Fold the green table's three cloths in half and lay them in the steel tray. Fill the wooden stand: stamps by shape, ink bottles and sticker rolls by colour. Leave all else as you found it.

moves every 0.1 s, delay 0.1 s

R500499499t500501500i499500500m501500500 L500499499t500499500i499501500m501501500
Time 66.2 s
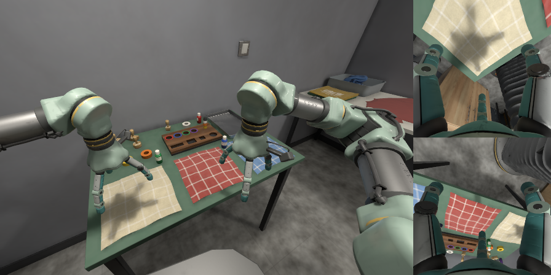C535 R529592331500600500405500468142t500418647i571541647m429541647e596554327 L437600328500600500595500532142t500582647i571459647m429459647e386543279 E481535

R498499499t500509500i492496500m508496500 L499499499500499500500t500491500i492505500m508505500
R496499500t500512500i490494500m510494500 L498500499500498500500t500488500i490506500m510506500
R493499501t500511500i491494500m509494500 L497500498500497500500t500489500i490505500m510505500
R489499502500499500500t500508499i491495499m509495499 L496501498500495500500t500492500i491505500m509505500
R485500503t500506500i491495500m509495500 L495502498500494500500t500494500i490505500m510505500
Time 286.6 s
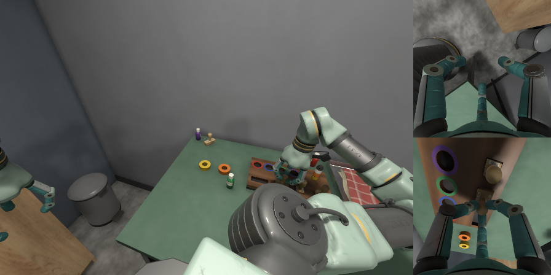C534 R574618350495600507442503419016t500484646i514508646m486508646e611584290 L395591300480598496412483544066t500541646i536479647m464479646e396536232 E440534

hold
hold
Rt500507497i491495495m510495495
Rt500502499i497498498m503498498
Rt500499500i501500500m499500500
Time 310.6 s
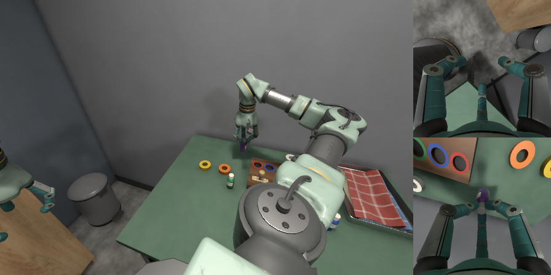C535 R545605393509599511417501555014t500485646i512507646m487507646e589559340 L395591299480598496412483544066t500541646i536479647m464479646e396536231 E440534

R541498474500514500500
R541498474500514500500
R541499475499514500500
R541499475499513500500e520504470
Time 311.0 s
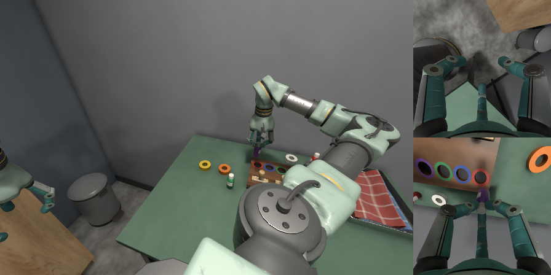C534 R558605385510599510427501568014t500485646i512507646m487507646e598559329 L395591299480598496412483544066t500541646i536479647m464479646e396536231 E440534

R541499475500513500500
R541499475500511500500
R542499475500509500500
R541499477500507500500
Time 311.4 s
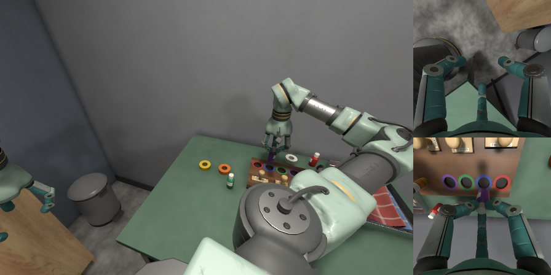C534 R574606376512599507438501579014t500485646i512507646m487507646e607560314 L395591299480598496412483544066t500541646i536479647m464479646e396536232 E440534

R540500478
R536502481500503500500
R533503483
R528505486
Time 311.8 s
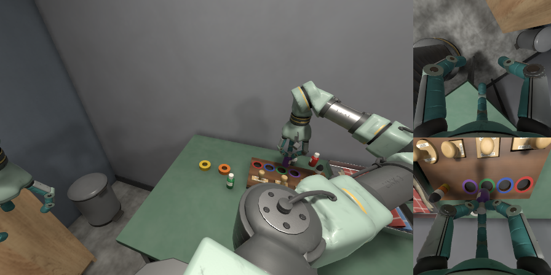C534 R586606369512599507442501581014t500485646i512507646m487507646e611560303 L395591299480598496412483544066t500541646i536479647m464479646e396536232 E440534

R524506488500501499500
R518509491
R512510494e502511493 Le501501502
R506510497500500500500
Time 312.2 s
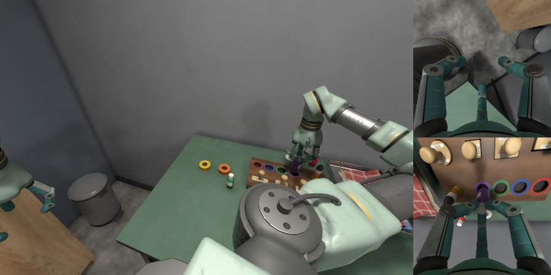C534 R593609367513599507442502582014t500485646i512507646m487507646e612561299 L395591300480598496412483544066t500541646i536479647m464479646e396536232 E440534

R502508498
Ri493495496m509495495
hold
hold
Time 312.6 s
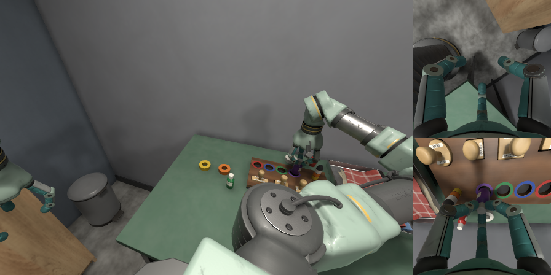C534 R593612366512599507442502582014t500485646i513507646m487508646e612564298 L395591300480598496412483544066t500541646i536479647m464479646e396536232 E440534

R501499499
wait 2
R499499499
R499500498
R499501498
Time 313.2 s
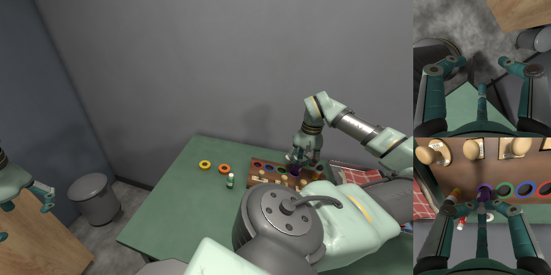C534 R594612366512599507442502582014t500485646i513507646m487508646e612564298 L395591299480598496412483544066t500541646i536479647m464479646e396536232 E440534

R500502498
R500502499i492496496m507494496
R500503499
R500504499
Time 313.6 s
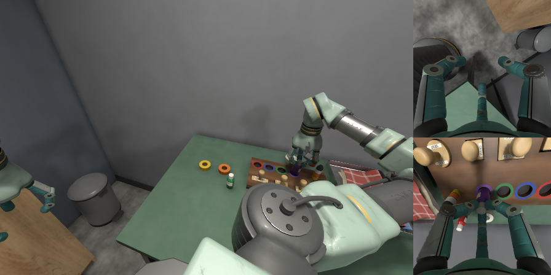C534 R593613366512599507442502582014t500485646i513507646m487507646e612565298 L395591300480598496412483544066t500541646i536479647m464479646e396536232 E440534

R500505499
R500506499
R500506499
R500504499
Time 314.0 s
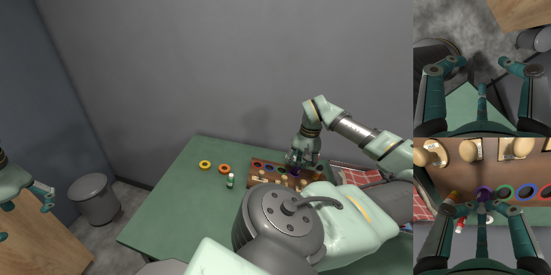C534 R593616366512599507442502582014t500485646i513507646m487507646e612567298 L395591299480598496412483544066t500541646i536479647m464479646e396536232 E440534

hold
hold
R501499498
hold
hold
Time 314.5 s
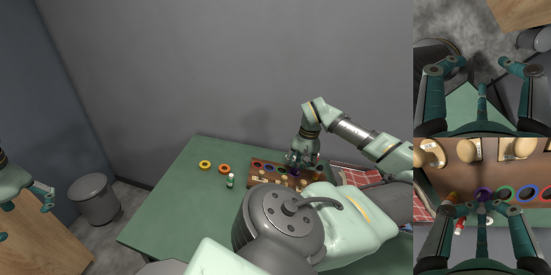C534 R593616366512599507442502582014t500485646i513507646m487507646e612567297 L395591300480598496412483544066t500541646i536479647m464479646e396536232 E440534

Rt500504498i496498498m504497498
Rt500499500i500499500m501500500
Rt500498500i501501500m499501500
Rt500497500i503501500m498501500
Rt500497500i503502500m497502500
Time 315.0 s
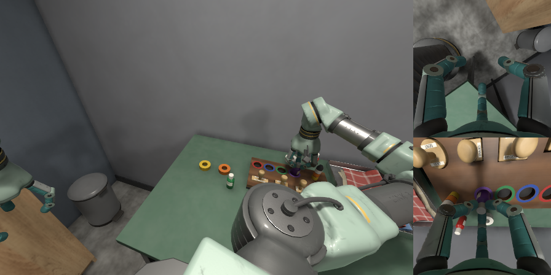C534 R593616366512599507442502582017t500483646i514507646m485508646e612567297 L395591300480598496412483544066t500541646i536479647m464479646e396536232 E440534

Rt500493500i507504500m493504500
Rt500492500i508505500m493504500
hold
Ri504503501m497502500
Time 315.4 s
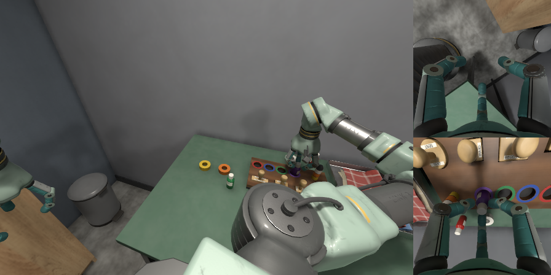C534 R593617366512599507442502582034t500474646i521512646m478512646e612567297 L395591300480598496412483544066t500541646i536479647m464479646e396536232 E440534

hold
Rm499501500
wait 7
R500499500
hold
hold
hold
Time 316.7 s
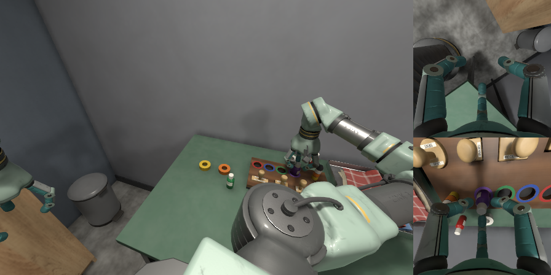C534 R593617366512599507442502582037t500473646i523513647m477513646e612567298 L395591300480598496412483544066t500541646i536479647m464479646e396536232 E440534

R500495499
R500490498
R500483498
R500478498
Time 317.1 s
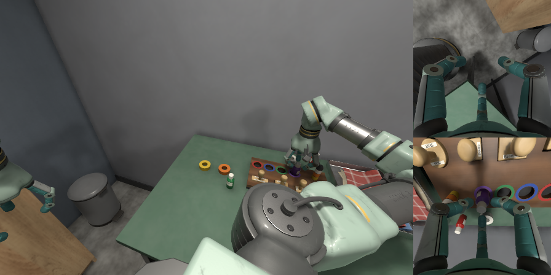C534 R593614366513599507442502582037t500473646i523513647m477513646e612566298 L395591299480598496412483544066t500541646i536479647m464479646e396536232 E440534

R500476499500498501500
R498477499500496501500
R491480498499492501500
R482483497498487501500
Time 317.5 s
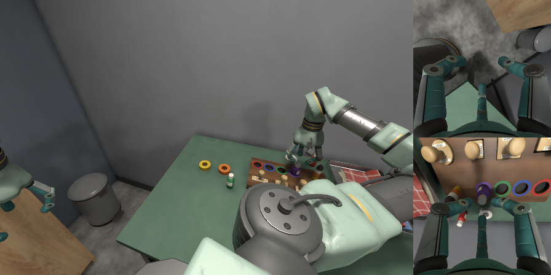C534 R593608366512599507440501580037t500473646i523513647m477513646e612562298 L395591300480598496412483544066t500541646i536479647m464479646e396536232 E440534

R470486496498484501500
R460488495498482502500
R451490495498482502500e493497522
R446492494497482502500e491501528
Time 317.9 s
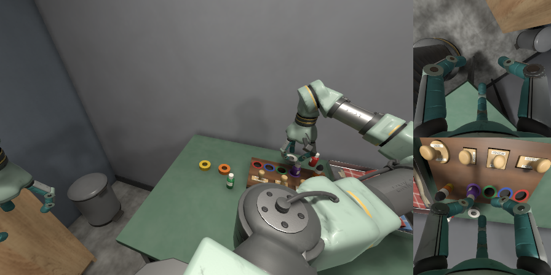C534 R580603365509599506425502566037t500473646i523513647m477513646e611557302 L395591300480598496412483544066t500541646i536479647m464479646e396536232 E440534

R445494493497482502500
R446495492497482502500
R448497491498481502500
R449498490498481502500
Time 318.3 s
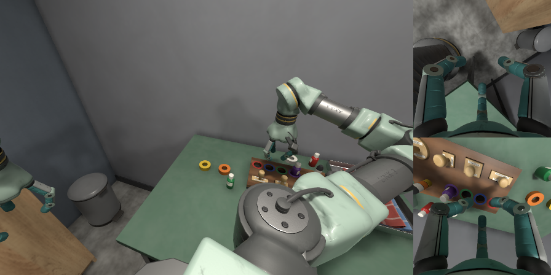C534 R562602363506600505413503549037t500473646i523513647m477513646e608558312 L395591299480598496412483544066t500541646i536479647m464479646e396536232 E440534

R448500488498481502500
R446502487498482502500
R446504486498482502500
R447506486498481502500
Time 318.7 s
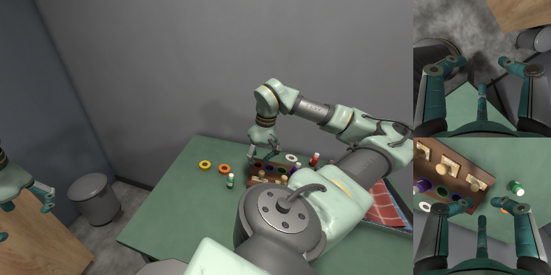C534 R546603360504600504405502531037t500473646i523513647m477513646e604558320 L395591299480598496412483544066t500541646i536479647m464479646e396536232 E440534

R451508486498481502500e474508538
R457509487498481502500e475507533
R467511489498482502500e480506525
R477512492498483502500e486505516 Le501501502
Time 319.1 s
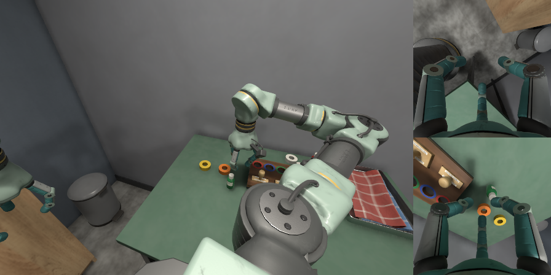C534 R529606356501600501400501507037t500473646i523513647m477513646e594560334 L395591299480598496412483544066t500541646i536479647m464479646e397536232 E440534

R488517495499488501500e492505508
R495521497e496506503
R499525498
R500524499
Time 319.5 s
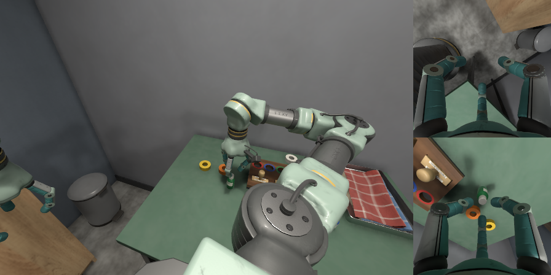C534 R525614355500600500400500496037t500473646i523513647m477513646e593563336 L395591299480598496412483544066t500541646i536479647m464479646e397536232 E440534

R500520499
R501515499
hold
R501503498
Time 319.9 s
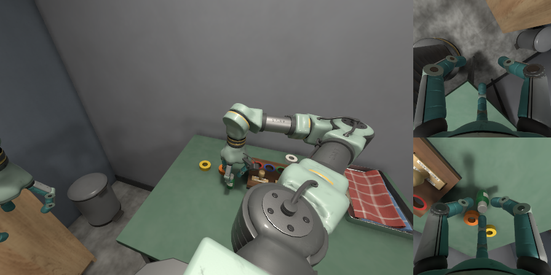C534 R525620355500600500400500496037t500473646i523513647m477513646e593564336 L395592299480598496412483544066t500541646i536479647m464479646e396536232 E440534

hold
R500499499
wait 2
Rt500508500i492496500m507496500
R499498499t500511500i489494500m510494500
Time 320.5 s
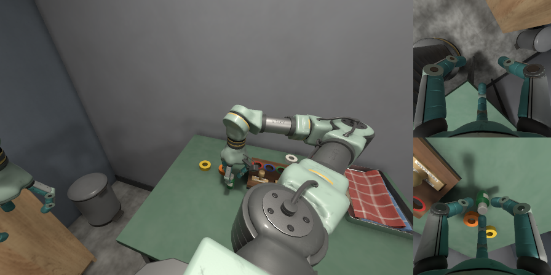C534 R525620355500600500400500496035t500475646i522513647m478513646e593564336 L395592299480598496412483544066t500541646i536479647m464479646e396536232 E440534

Rt500511500m510494500
Rt500503499i495497498m505497498
Rt500502500i498498500m502499500
Rt500503499i495497498m504498498
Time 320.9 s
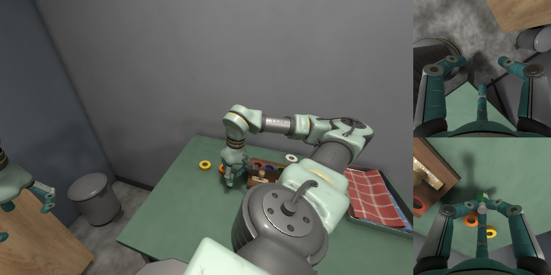C534 R525620355500600500400500496017t500483646i514508647m486508646e593564336 L395592299480598496412483544066t500541646i536479647m464479646e396536232 E440534

Rt500508497i490494495m509495496
Rt500511495i486492492m514492493
hold
Rm512493493
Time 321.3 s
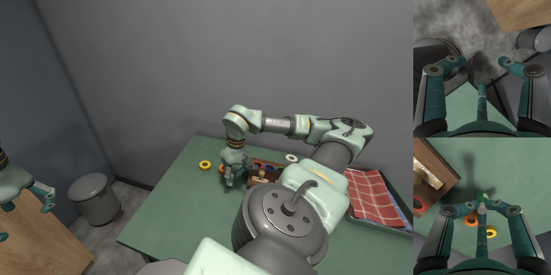C534 R525620355500600500400500496013t500485646i513507646m487507646e593564336 L395592299480598496412483544066t500541646i536479647m464479646e396536232 E440534

hold
hold
R501494499
R501489499
R502482500499500499500
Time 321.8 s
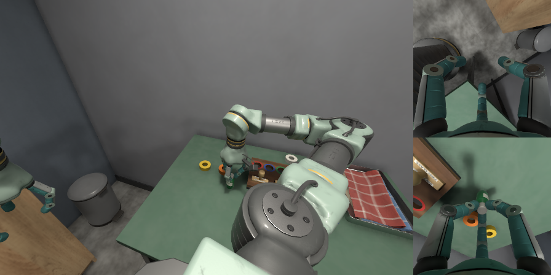C534 R525620355500600500400500496013t500485646i513507646m487507646e593564336 L395592299480598496412483544066t500541646i536479647m464479646e396536232 E440534

R503477502
R507475508499499499500
R512476516500498500500
R521479526500497500500
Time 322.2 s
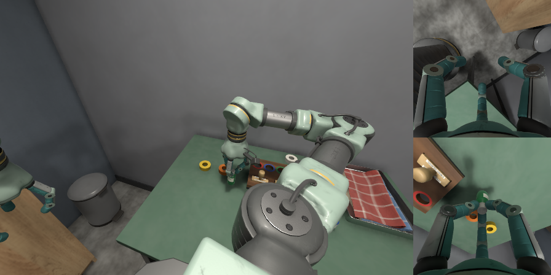C534 R526613357501600499400501496013t500485646i513507646m487507646e593561336 L395592299480598496412483544066t500541646i536479647m464479646e397536232 E440534

R527482534500497500500e506492493
R532487536500496500500e505492493
R534491535501496500500e506493492
R537495529501496499500e509493489
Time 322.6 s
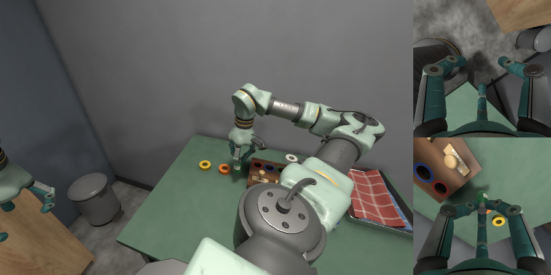C534 R535607368501600499400501492013t500485646i513507646m487507646e595558333 L395591299480598496412483544066t500541646i536479647m464479646e396536232 E440534

R541497523501496499500
R546498516501496499500
R550498511501495500500
R550498505500495500500
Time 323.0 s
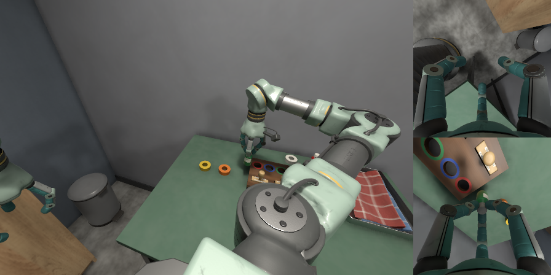C534 R549608376501600499401501487013t500485646i513507646m487507646e600556326 L395592299480598496412483544066t500541646i536479647m464479646e396537231 E440534

R549498500500495500500
R548499494
R547500489501497500500e515498471
R546501486501497500500e514500471
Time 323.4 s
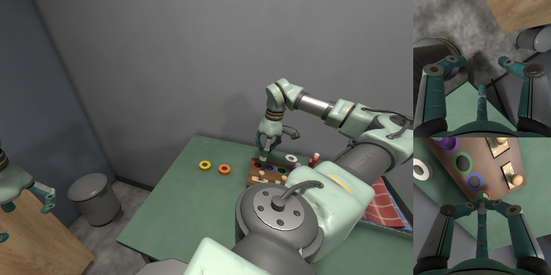C534 R565608376501600499402501482013t500485646i513507646m487507646e605554317 L395592299480598496412483544066t500541646i536479647m464479646e396537231 E440534

R543502485e513500471
R536506487500498499500e510502477
R527509489e507503483
R516511493
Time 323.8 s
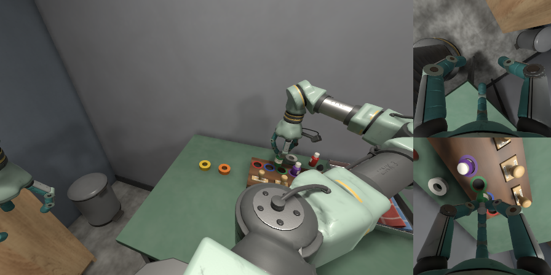C534 R579609372501600500402501479013t500485646i513507646m487507646e609554308 L395591299480598496412483544066t500541646i536479647m464479646e396536232 E440534

R508511496
hold
hold
R500500499
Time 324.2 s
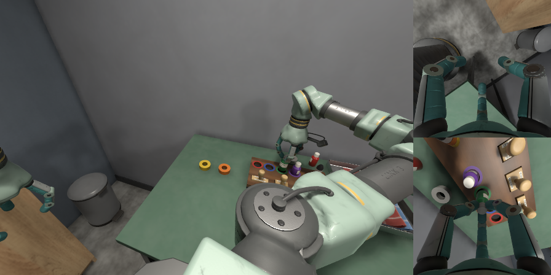C534 R582612371502600499402502479013t500485646i513507646m487507646e610555306 L395591299480598496412483544066t500541646i536479647m464479646e396536232 E440534

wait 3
R500499498
hold
R500501498
R500501499
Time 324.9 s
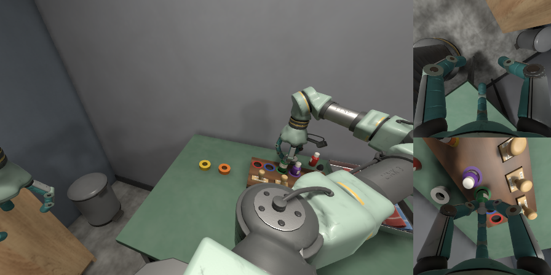C534 R582612371502600499402502479013t500485646i513507646m487507646e610555306 L395591299480598496412483544066t500541646i536479647m464479646e396536232 E440534

R500503499
R500503499
R500504498t500510495i487492493m511493494
R500504498
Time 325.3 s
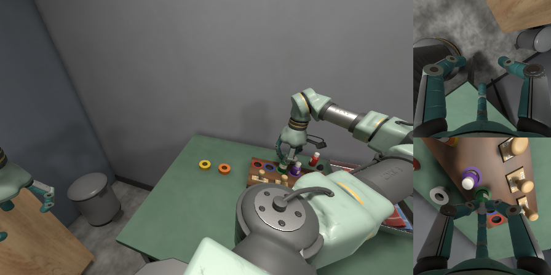C534 R582613371502600499402502479013t500485646i513507646m487507646e610555307 L395591299480598496412483544066t500541646i536479647m464479646e396536232 E440534

R500505498
R501505499
R501504499
hold
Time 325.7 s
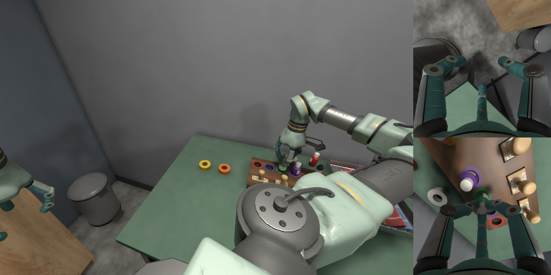C534 R582616371502600499402502479013t500485646i513507646m487507646e610557306 L395591299480598496412483544066t500541646i536479647m464479646e396536232 E440534

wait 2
Rt500505497i493496496m506497497
Rt500500499i499500500m501500500
R500498499t500499500i501501500m499501500
Rt500498500i502501500m498501500
Rt500497500i503502500m497502500
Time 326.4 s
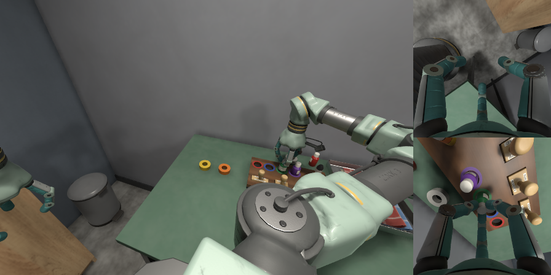C534 R582616371502600499402502479017t500483646i514508647m486508646e610557307 L395591299480598496412483544066t500541646i536479647m464479646e396536232 E440534

Rt500492500i508504500m493504500
Rt500491500i508505500m492505500
hold
hold
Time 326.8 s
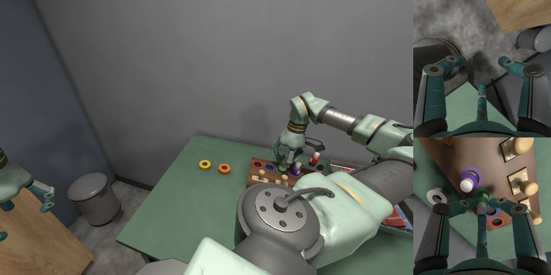C534 R582616371502600499402502479034t500474646i522513647m478512646e610557307 L395591299480598496412483544066t500541646i536479647m464479646e396536232 E440534

Rt500499501
hold
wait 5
R500493498
R500486498
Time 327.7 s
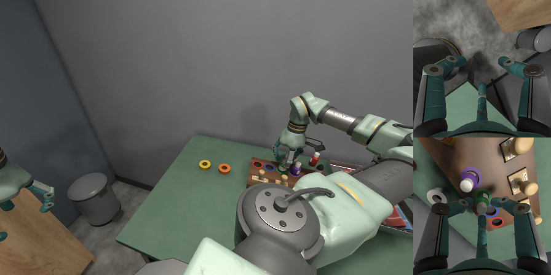C534 R582616371502600499402502479037t500473647i523513647m477513646e610557306 L395591299480598496412483544066t500541646i536479647m464479646e396536232 E440534

R500476498
R500470499
R499473497500498501500
R496480495500496501500
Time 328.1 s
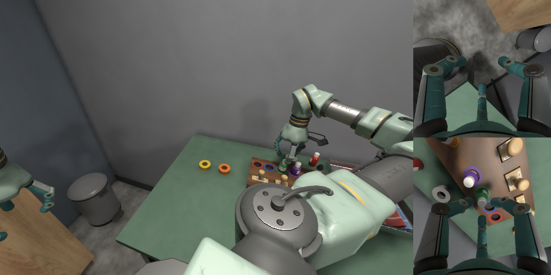C534 R581608371502600500402502478037t500473647i523513647m477513646e609552306 L395591299480598496412483544066t500541646i536479647m464479646e396536232 E440534

R490487491500495501500e500499500
R483490487500495501500e501500498
R475492481501495501500e501502498
R469493476501494500500e501502498
